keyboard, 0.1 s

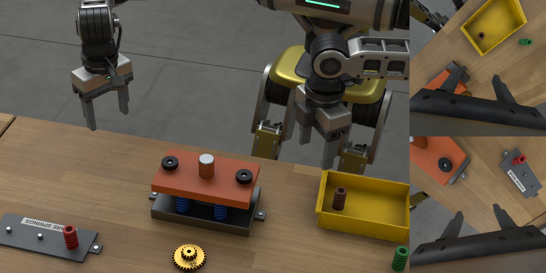R -200 772 990, 0 100 0, -75 0 -67, 68. L 204 771 881, 0 100 0, 41 0 -91, 69. Base. Camera 972, 0 64 77, 100 1 0

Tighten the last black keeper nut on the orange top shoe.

esc
